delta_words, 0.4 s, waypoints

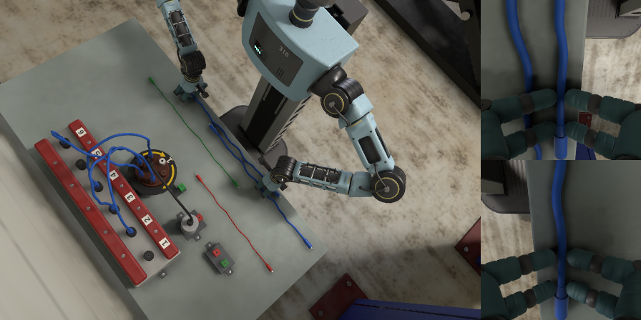R 25 1271 701, 0 100 0, -76 0 -65, 10, tips 18 -13 109, 19 13 109, -19 13 108, -19 -13 108. L 332 1271 343, 0 100 1, 77 0 64, 6, tips 19 11 109, 19 -12 108, -19 -12 108, -19 12 108. Base. Camera 1263, 16 93 32, 98 -17 0

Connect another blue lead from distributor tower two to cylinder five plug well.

R left 1 down 2 tipaway 0 close 10t500505501i500495501m500499501r500501501 L down 2 tipaway 0 close 6t500496499i500505499m500502499r500498499 B500500500
